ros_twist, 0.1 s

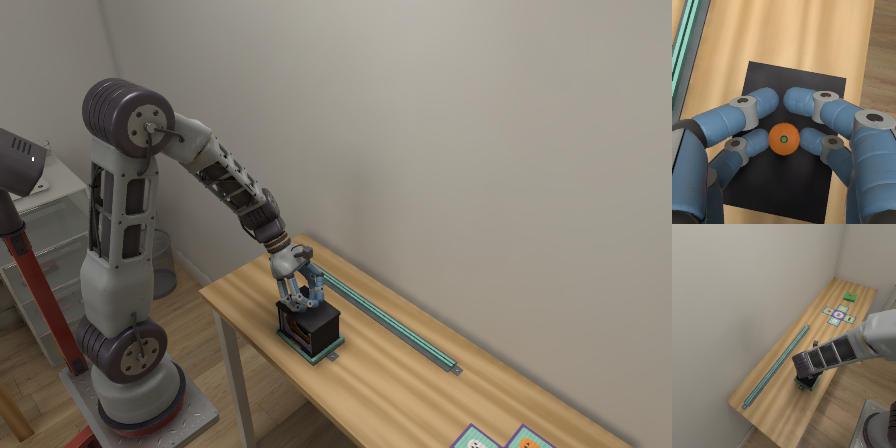R 683 -101 954, 10 -56 -82, -98 -21 2, 3, tips 18 -11 143, 18 8 142, -18 19 145, -18 -19 145. Camera 160 -731 1767, 56 59 -58, 72 -70 -1

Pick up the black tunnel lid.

twist: {linear: {x: 0.000, y: 0.000, z: -0.003}, angular: {x: 0.00, y: 0.00, z: 0.00}}
gripper: {position: 0.003}
thumb: {thumb_x: 0.000, thumb_y: 0.000, thumb_z: 0.000}
index: {index_x: 0.000, index_y: 0.000, index_z: 0.000}
middle: {middle_x: 0.000, middle_y: 0.000, middle_z: 0.000}
ring: {ring_x: 0.000, ring_y: 0.000, ring_z: 0.000}
